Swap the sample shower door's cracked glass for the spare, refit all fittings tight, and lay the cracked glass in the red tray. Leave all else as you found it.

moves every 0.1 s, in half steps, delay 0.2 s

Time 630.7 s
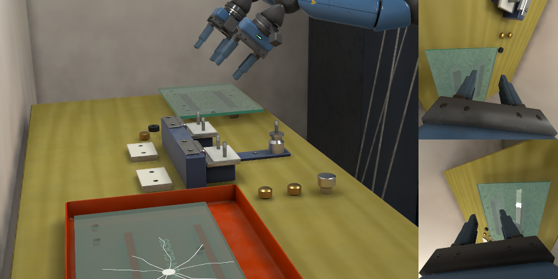C517 R495580717439574473573566517050e609542747 L509580653433574498427434483050e628542644

R515506507500506513500 L517506508506508515500
R527510509501508521500 L527510511508512522500
R532512511501508527500 L534512515509514528500
R538514513502508530500 L539514516509512530500
R539516516502506530500 L539514516509510530500
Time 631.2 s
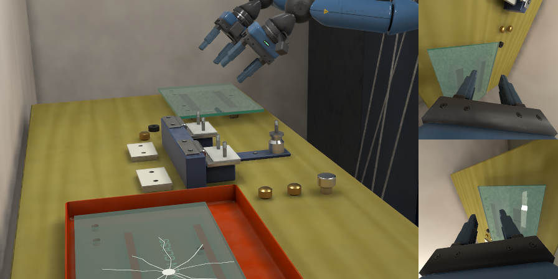C517 R499582719430567476566574514044e616543749 L513582656424565507435426485044e635543643

R539518516500504531500 L541516516508508532500
R540518514500502531500 L544518515506504533500
R541518513499500530500 L544520515505500532500
R540518511499498530500 L544520515504498534500
R538522510496496530500 L541524513501496534500
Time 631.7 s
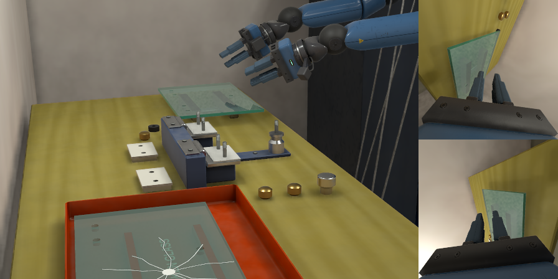C517 R510586723413544479542590512022e635540753 L525586660409539516459411483022e653541641

R534528509495496529500 L535532510498490532500
R525536507495494529500 L525538504492484529500
R517540504492490529500 L516544500487482526500
R510546500488488524500 L507544498484480520500
R505550497486488520500 L501544496480480515500
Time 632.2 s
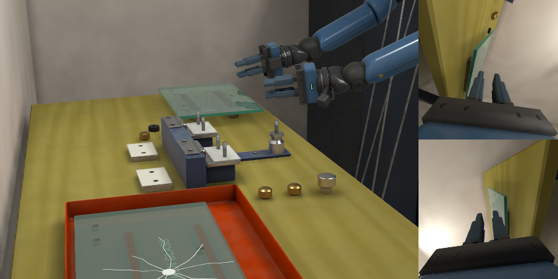C517 R519595725405517474515598510022e640539754 L535595662401511507488402485022e655541638

R503540497487490516500 L499536494481482508500
R501526498492492509500 L499524494486486504500
R501512498 L500512497492492504500
L501504498
R501500498498500499500
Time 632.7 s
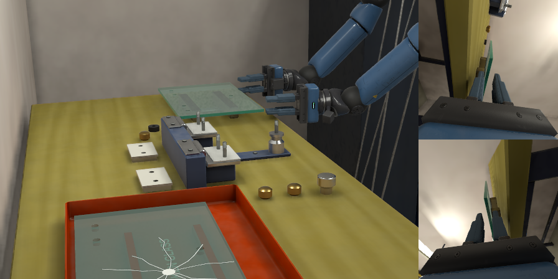C517 R520605725407500464500600500022e625542749 L535605661400500491500400500022e639543642

hold
hold
hold
hold
hold
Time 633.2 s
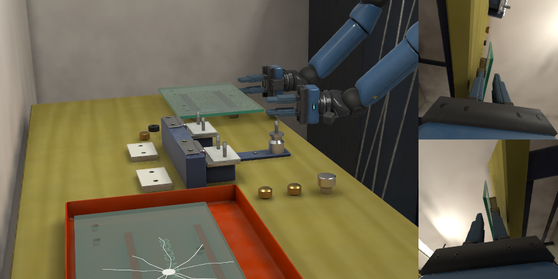C517 R520605725407500464500600500022e624542749 L536605661401500490500400500022e637543643

hold
R490498500 L488498498
R477498497 L475498496
R467500494 L468500495
R465500492 L467500494
R469500493 L469500493
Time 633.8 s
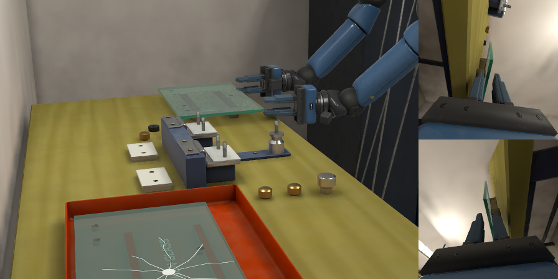C517 R518605724407500464500600500022e622542749 L533605660400500490500400500022e635543644

R474500494 L474500494
L487500494
R498498499
hold
R500498500502500501478 L502500501500500500478
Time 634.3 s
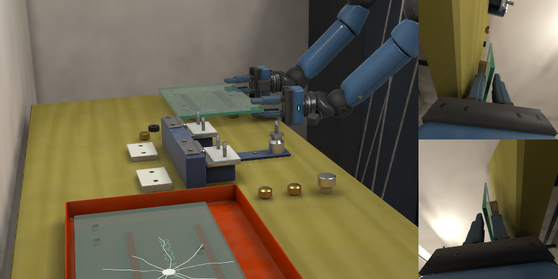C517 R510605723407500464500600500022e615543748 L525605659400500490500400500022e629542646

R500500500
hold
hold
hold
hold
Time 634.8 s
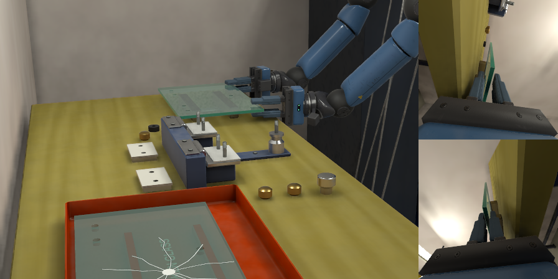C517 R511605723407500464500600500008e615543748 L526605659400500490500400500019e629542646

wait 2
R500500500500500500500
R500498500
R500494500500500503500 L500494500499500502500
R500486500499500504500 L500486500499500504500
R500472500 L500472500
R500458500499500507500 L502458501
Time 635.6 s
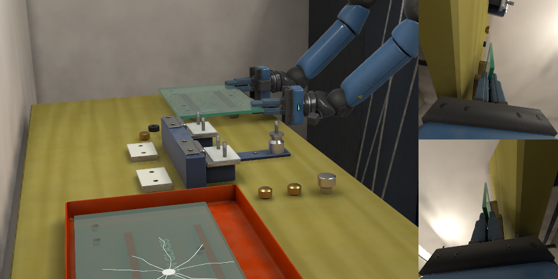C517 R511605723407500464500600500008e616543748 L526605659400500490500400500008e631542646

R503442500 L504442501
R503432500 L504432501498500509500
R503426500 L503426500
R502432501 L502432501
R500450500 L502450501
